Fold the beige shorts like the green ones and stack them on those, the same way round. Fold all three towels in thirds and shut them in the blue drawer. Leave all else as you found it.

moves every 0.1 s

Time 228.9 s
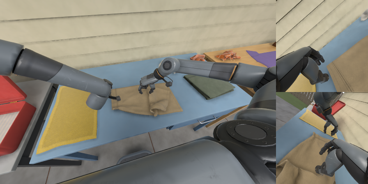C552 R510619346500600500400500509024t517519623i526574625m506544575r487540567e607554303 L449625350494594534517534407040t517482624i526425625m506425625r485425621e412516287 E486552

hold
hold
hold
hold
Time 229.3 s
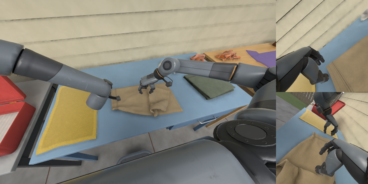C552 R510619346500600500400500509024t517519623i526574625m506544575r487540567e607554302 L449625350494594534517534407040t517482624i526425625m506425625r485425621e412516287 E486552

hold
Rt500499500i500502501m500500501
Rt500492501i501511502m500501513r500499505
Rt500480501i502520501m500515535r500503528
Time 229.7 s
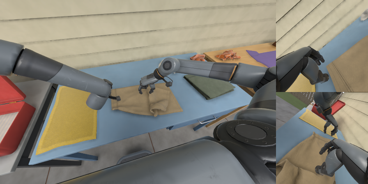C552 R510619346500600500400500509027t517517624i526577626m506544578r487540568e607554302 L449625350494594533517534407040t517482624i526425625m506425625r485425621e412516286 E486552

Rt500477500i503527498m500545546r498531551
Rt500477498i502519498m500554535r496556547
Rt500485497i501511498m500544515r495556527
Ri500504499m500525502r497538505
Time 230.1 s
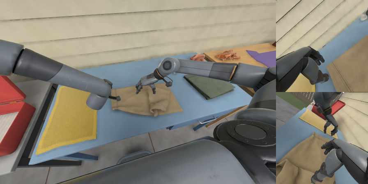C552 R510619346500600500400500509092t517490623i529604624m506595625r484587623e607554302 L450625350494594533517534407040t517482624i526425625m506425625r485425621e412516286 E486552

Ri500502499m500512499r498519498
Rr499510498 Lm500501500
L500500501500502500500t500497500i500501500r500502500
Rm500501500 L499500503499505500500t501491498i500505499m500503499
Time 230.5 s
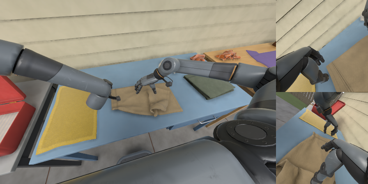C552 R510619346500600500400500509096t517487622i529602625m506606624r482607621e607554302 L450625350494594533516534407040t517481624i526425625m506425625r485425621e412516286 E486552

L497500505497509500500t500497500i500502500m500501500
L497499507496513501500t500491498i500505499m500504499e489496491
L497499508497515501500t499504501i500499501m500500501e484500490
L497500507496515500500e481503489
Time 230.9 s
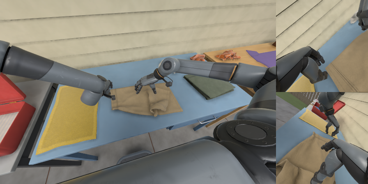C552 R510619346500600500400500509096t517487622i529602625m506607624r482607621e607554302 L449625353499596530498530404029t517474622i526430624m506428624r485427621e407515283 E486552

L496500508496516500500m500499500e483504490
L497499508496516500500i500499500e486504491
L497500508496515501500e490503494
L497500508496515501500e495502497
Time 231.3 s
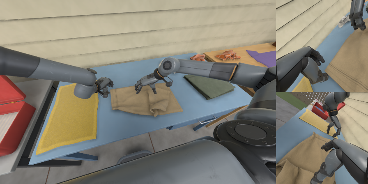C552 R510619346500600500400500509096t517487622i529602625m506607624r482607621e607554302 L447625356504597523476523406036t516480624i526427625m506427624r485427621e402516279 E486552

L497499507496516500500e500499500
L498499507496516500500e505498503
L498500507497515501500
L498500507497515501500
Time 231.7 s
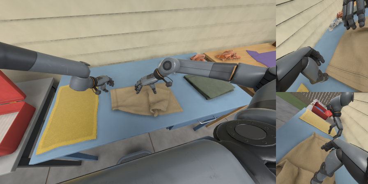C552 R510619346500600500400500509096t517487622i529602625m506607624r482607621e607554302 L446625359508598516454518413036t516480624i526427625m506427624r485427621e404516281 E486552

L499501507498515501500
L499502506498515501500e511503510
L498505505498516501500e513504511
L498505506499516502500
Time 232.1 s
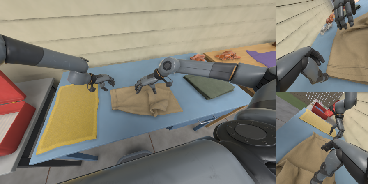C552 R510619346500600500400500509096t517487622i529602625m506607624r482607621e607554302 L446626362509599511434514426036t516480624i526427625m506427624r485427621e409516285 E486552

L499507506499515502500
L499507506498516502500
L499508506498516501500
L498509505499515501500
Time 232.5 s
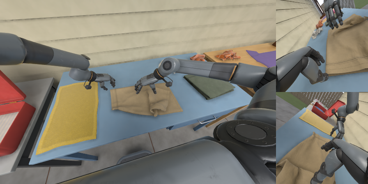C552 R510619346500600500400500509096t517487622i529602625m506607624r482607621e607554302 L445629364509599506418511444036t516480624i526427625m506427624r485427621e412522290 E486552

L499508504499513501500e512513511
L499505504499510501500
L500503502499506501500
hold
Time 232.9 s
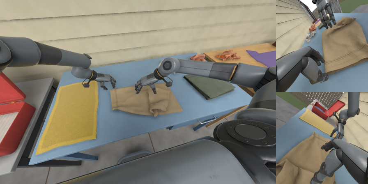C552 R510619346500600500400500509096t517487622i529602625m506607624r482607621e607554302 L444632365508600503410509457036t516480624i526427625m506427624r485427621e416526293 E486552

hold
L500500500
R499499500
R494497500500501502500
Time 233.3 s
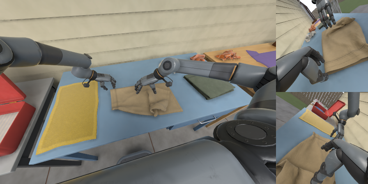C552 R510619346500600500400500509096t517487622i529602625m506607624r482607621e607554302 L445632365508600503410509457036t516480624i526427625m506427624r485427621e416527293 E486552

R486494499499501506500
R477489498499502510500e497502504
R468483498498504513500e495501506
R461478498497506516500e493500509
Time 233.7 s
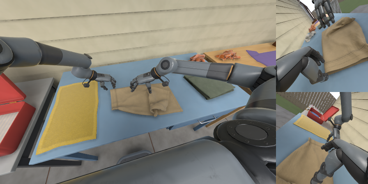C552 R500614345487599498402487513096t517487622i529602625m506607624r482607621e605555304 L444633365508600503410508457036t516480624i526427625m506427624r485427621e416527294 E486552

R457474499496508519500e492503509
R454469500495510521500e492505509
R452464502494512523500e490502511
R454464504492514523500e487504513
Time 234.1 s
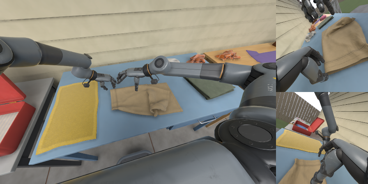C552 R479600345457590494413460528096t517487622i529602625m506607624r482607621e601555309 L445632365508600503410508457036t516480624i526427625m506427624r485427621e416526293 E486552

R457464508489517521500e485503514
R460468510487519520500e484503515
R465475513485521517500e482502515
R471485516483524513500e481501515
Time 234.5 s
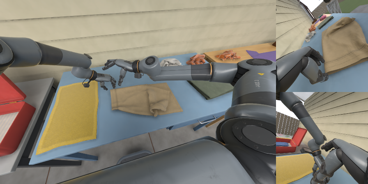C552 R461586349432573493438448558096t517487622i529602625m506607624r482607621e593556315 L445632365508600503410509457036t516480624i526427625m506427624r485427621e416527294 E486552

R477495516482526509500e479501515
R483507514481526503500e479500514
R488516510481526499500e477499514
R494523504481526496500e475496514
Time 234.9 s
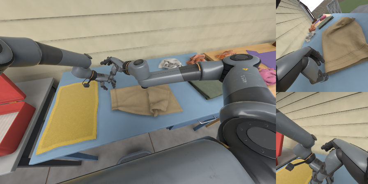C552 R453587356426567501470466589096t517487622i529602625m506607624r482607621e584556321 L445632365508600503410508457036t516480624i526427625m506427624r485427621e416527293 E486552

R500529498482525491500e475493513
R507535492484524487500e474494512
R514537486486522483500e475492511
R520537482488520481500e476491510
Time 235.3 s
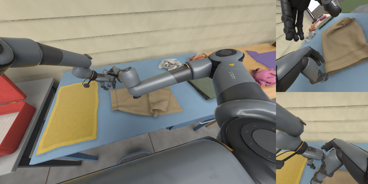C552 R456602353440580507501492600096t517487622i529602625m506607624r482607621e574553326 L445632365508600503410509457036t516480624i526427625m506427624r485427621e416527293 E486552

R525534479490517479500e477491508 Le500501500
R528529478492515477500e478491507
R531524478494513477500e479491505
R531519479496511478500e480491504
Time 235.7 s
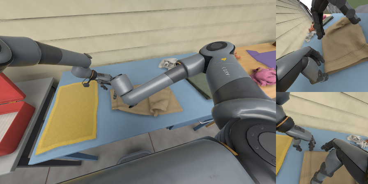C552 R469615344469595508523500597096t517487622i529602625m506607624r482607621e565549329 L445632365508600503410508457036t516480624i526427625m506427624r485427621e416526293 E486552

R529513482498508480500e483492503
R526509484499506482500e487494503
R522505488499505485500e487496501
R516503491500504488500e491497502
